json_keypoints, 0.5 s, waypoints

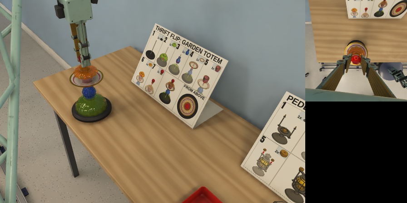R 805 373 262, 0 0 -100, -62 -79 0, 38. Base. Camera 41 -187 807, 72 26 -64, 35 -94 1
{"arm": {"points": [804.9, 372.6, 381.5, 822.5, 395.3, 261.5, 786.8, 349.9, 261.6]}, "base": [0.0, 0.0, 0.000]}

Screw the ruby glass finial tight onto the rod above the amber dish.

{"arm": {"points": [804.8, 372.4, 380.7, 828.6, 374.8, 260.7, 780.7, 370.5, 260.7]}}
